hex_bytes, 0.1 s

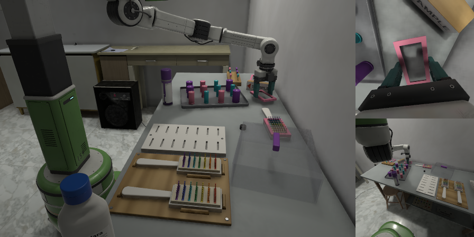R 404 435 1112, 0 100 0, 97 0 25, 67. Base. Camera 1314, -1 45 89, 100 3 0

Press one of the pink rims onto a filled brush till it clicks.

7A37A27267FC7FF7CA580800800800
